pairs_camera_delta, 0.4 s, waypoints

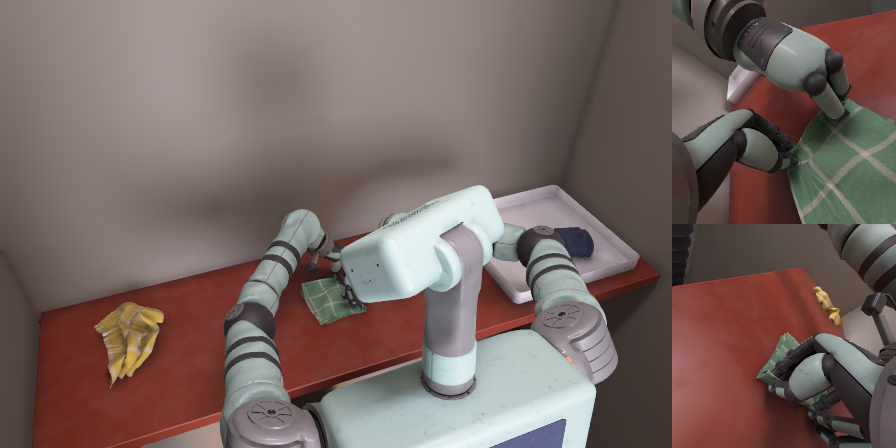R 48 178 1255, 1 77 63, -94 22 -26, 1, tips 12 26 104, 19 39 104, 4 41 104. L 19 132 1313, 1 77 63, -94 21 -25, 0, tips 12 -32 104, 19 -44 106, 4 -45 106. Base. Camera 947, -1 -77 -63

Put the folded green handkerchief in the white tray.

R: position x=+0 y=+0 z=+0 rotation rx=+0.0 ry=+0.1 rz=+0.0 grip=+22 thumb thumb_x=+1 thumb_y=-4 thumb_z=+0 index index_x=-2 index_y=+18 index_z=+1 middle middle_x=-1 middle_y=+17 middle_z=+1 | L: position x=+0 y=+0 z=+0 rotation rx=+0.0 ry=+0.1 rz=-0.1 grip=+23 thumb thumb_x=+1 thumb_y=+11 thumb_z=+0 index index_x=-1 index_y=-12 index_z=-1 middle middle_x=+0 middle_y=-13 middle_z=-1 | base forward=+0 left=+0 turn_left=+0.0
